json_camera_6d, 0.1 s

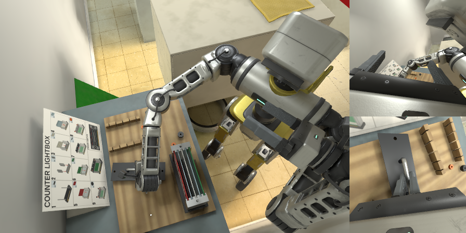R -168 235 945, -37 1 93, -2 -100 0, 10. L 186 -4 463, -72 -58 39, 62 -28 73, 110. Base. Camera 1845, -3 -46 -89
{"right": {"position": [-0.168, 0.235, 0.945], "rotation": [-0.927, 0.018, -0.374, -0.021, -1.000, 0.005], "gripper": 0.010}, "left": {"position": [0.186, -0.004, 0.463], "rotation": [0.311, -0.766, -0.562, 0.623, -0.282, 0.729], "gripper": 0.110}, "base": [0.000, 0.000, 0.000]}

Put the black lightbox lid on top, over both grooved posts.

{"right": {"position": [-0.168, 0.219, 0.913], "rotation": [-0.910, 0.081, -0.408, -0.091, -0.996, 0.005], "gripper": 0.000}, "left": {"position": [0.186, -0.004, 0.463], "rotation": [0.311, -0.766, -0.562, 0.623, -0.282, 0.730], "gripper": 0.110}, "base": [0.000, 0.000, 0.000]}
